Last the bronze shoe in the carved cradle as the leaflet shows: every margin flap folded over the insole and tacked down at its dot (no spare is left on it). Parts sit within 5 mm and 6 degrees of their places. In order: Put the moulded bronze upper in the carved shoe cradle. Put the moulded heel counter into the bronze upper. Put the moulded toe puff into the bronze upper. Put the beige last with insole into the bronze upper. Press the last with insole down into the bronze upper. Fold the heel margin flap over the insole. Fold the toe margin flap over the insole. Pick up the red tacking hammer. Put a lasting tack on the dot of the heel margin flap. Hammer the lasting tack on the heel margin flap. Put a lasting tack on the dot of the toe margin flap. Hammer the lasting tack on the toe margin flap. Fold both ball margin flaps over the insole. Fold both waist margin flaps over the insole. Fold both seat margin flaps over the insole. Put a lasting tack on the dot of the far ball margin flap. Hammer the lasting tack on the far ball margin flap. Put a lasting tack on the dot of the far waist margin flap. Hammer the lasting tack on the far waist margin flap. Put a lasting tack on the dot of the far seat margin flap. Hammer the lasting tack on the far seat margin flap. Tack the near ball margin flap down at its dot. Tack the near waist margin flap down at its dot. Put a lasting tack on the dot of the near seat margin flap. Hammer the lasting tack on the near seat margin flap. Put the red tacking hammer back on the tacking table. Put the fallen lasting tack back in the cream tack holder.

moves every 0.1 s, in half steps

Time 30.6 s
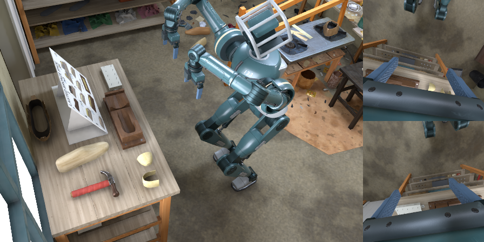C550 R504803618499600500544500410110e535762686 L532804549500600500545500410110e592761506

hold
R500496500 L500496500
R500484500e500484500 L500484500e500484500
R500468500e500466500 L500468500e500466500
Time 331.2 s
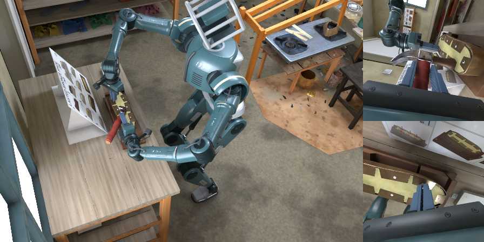C550 R436840564501600500420501560002e449772637 L452825522460502592500600498031e540793457

hold
hold
R500510502
hold
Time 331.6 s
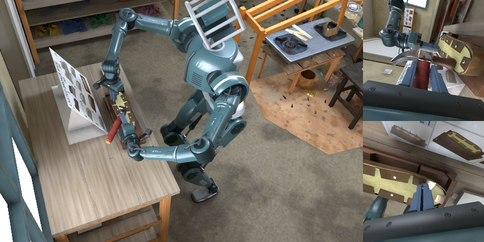C550 R436840564501600500420501560002e449772637 L452825522460502592500600498031e540793457

hold
R500510502
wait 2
R500510502
hold
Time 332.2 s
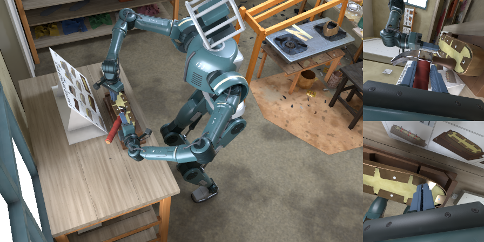C550 R436841564501600500420501560002e449772637 L452825522460502592500600498031e540793457

R502512502
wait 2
R500510502
R500512502
hold
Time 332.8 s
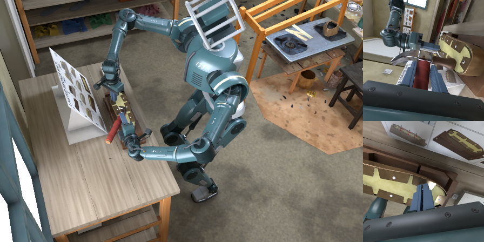C550 R436841564500600500420500560002e449772637 L452825522460502592500600498031e540793457

R500514502
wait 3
R500512502
R500510502
R500508502
hold
hold
R500508502500500500514
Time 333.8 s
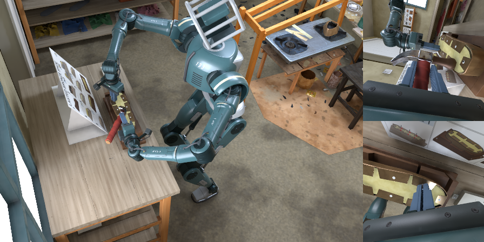C550 R436841564501600500420501560002e449772637 L452825522460502592500600498031e540793457

hold
hold
hold
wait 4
R496502502 L500504500
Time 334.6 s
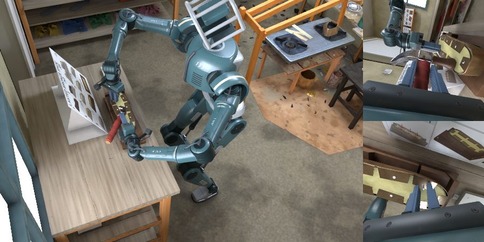C550 R437842564501600499420501560015e449773637 L452825522460502592500600498031e540793457

R496498502502500500505 L500498500
R496490502 L500482500500500500500
R500478500500500500527 L500464502
R500458498 L495446513
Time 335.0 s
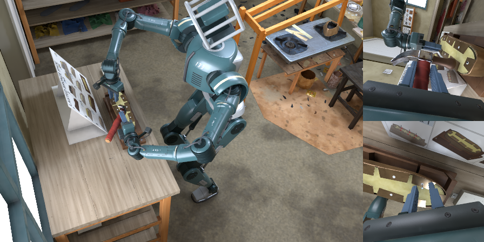C550 R436840565501600500420501560029e449772637 L452822522460502592501600498031e540791456

R500442500500496500500 L487440527
R498424500500490500500 L475446555
R498410500498484500500 L467458576500500500500
R498404500498480500500 L462464586498500500500
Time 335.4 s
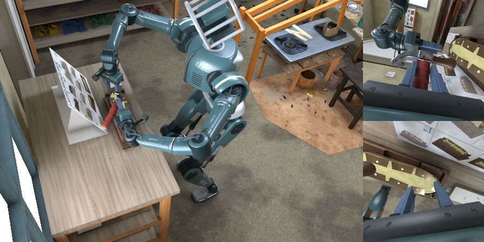C550 R436823565501600499416501554046e451765638 L447811533461503592501600498031e535786458

R496402502498480500500 L460466584498500498500
R496400500498480500500 L460466584
R498400500498480500500e516454494 L462468580500500500500
R498402500498480500500 L470472563498500500500
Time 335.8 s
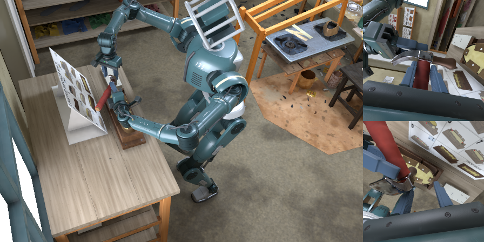C550 R435801565501600499408501540045e454756638 L437803552460504592501600497031e523783466

R500406496496480500500 L482484546
R497430492494486501500 L497500532
R496464496496490500500 L502504516
R498500500
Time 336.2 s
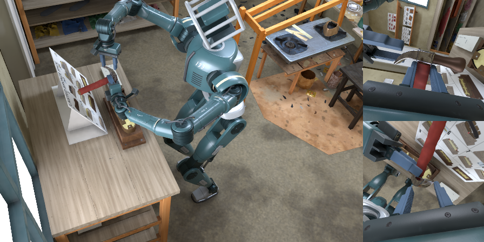C550 R435787565501600497404502528046e456751636 L435801558461505592502600495029e519782470

R500516498
R500516500
hold
R500502500
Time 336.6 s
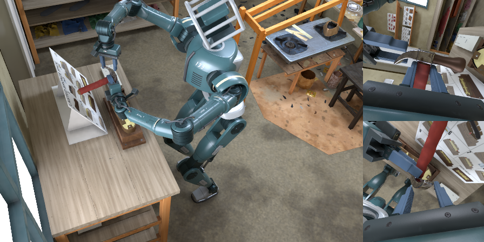C550 R435789565501600496404502528046e455752637 L435801558461505592502600495029e519782470

hold
R500500500500500500504
R500492500
R500482500500502500500
R502476502498510496500
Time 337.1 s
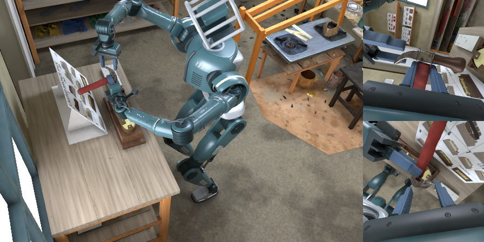C550 R435787565501600496404502528050e455751636 L435801558461505592502600495029e519782470

R502476504493520493500
R505486506488534485500 L500500500
R507498505486544479500
R507502505484550477500
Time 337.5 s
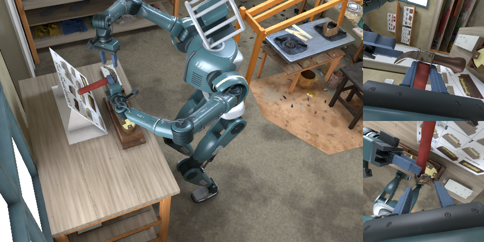C550 R436784566510599487414515550050e455752640 L435801558461505592502600495029e519782470

R507504505484550479500
R506512503486542483500
R508522497491530487500
R507532491495516492500
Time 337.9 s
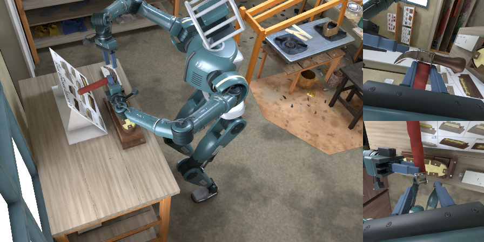C550 R437787566516595473437531571050e455756648 L435801558461505592502600495029e519782470

R507538489
R505530491
R504516496
R504508498
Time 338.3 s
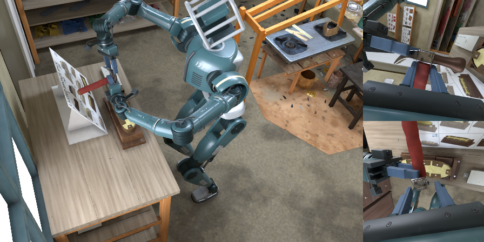C550 R438793565517595472439532572050e454759648 L435801558461505592502600495029e519782470

hold
R500500500
hold
hold
R502504498500502498500e502496500
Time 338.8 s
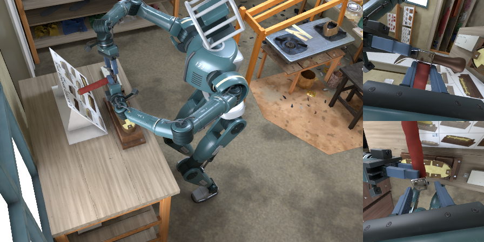C550 R438794564517594472439532572050e454759648 L435801558461505592502600495029e519782470

R504512496
R505520491500504498500
R507526489498506496500
R509526489
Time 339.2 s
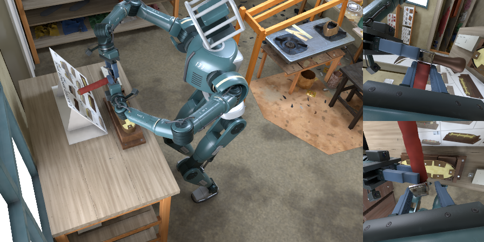C550 R440799562518594470442535574050e454760648 L435801558461505592502600495029e519782470

R507522491500502498500
R505518493
R504512498
hold
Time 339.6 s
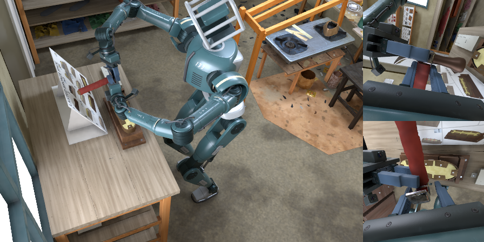C550 R441802561519594470443535574050e453762648 L435801558461505592502600495029e519782470

R500500500
R500500500500500500460
R500500500500500500460
R500500500500500500460
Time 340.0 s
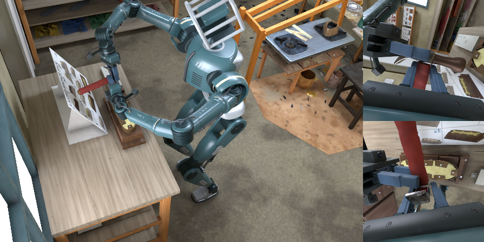C550 R441802561519594470443535574031e453762648 L435801558461505592502600495029e519782470

R500500500500500500465
hold
hold
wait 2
L500498500502500500515
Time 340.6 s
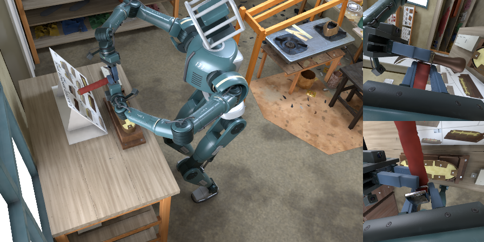C550 R441802561519594471443535574025e453762648 L435801558461505592502600495029e519782470

hold
hold
hold
hold
hold
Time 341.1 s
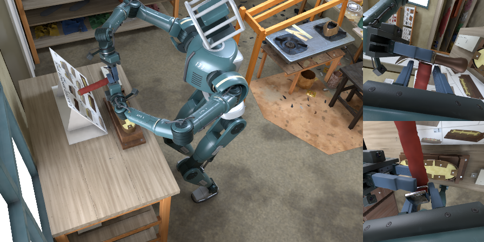C550 R441802561519594471443535574025e453762648 L435801558461505592502600496044e519782470

R500496500500496502500
R498496502503490506500
R498496504505482512500
R496496504509476513500
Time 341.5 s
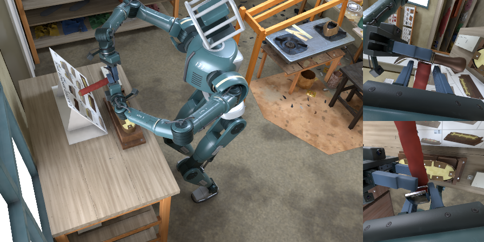C550 R440802562517595474436530570025e453761646 L435801558461505592502600496044e519782470

R497496506512472515500
R495498507512472517500
R496496504510472515500
R496496504510472515500
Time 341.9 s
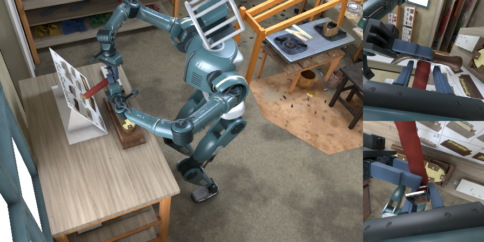C550 R439802563510599486419516557025e453759642 L435801558461505592502600496044e519782470

R494496505510472515500
R496496502509476513500
R496492502507482511500
R498494502505486508500
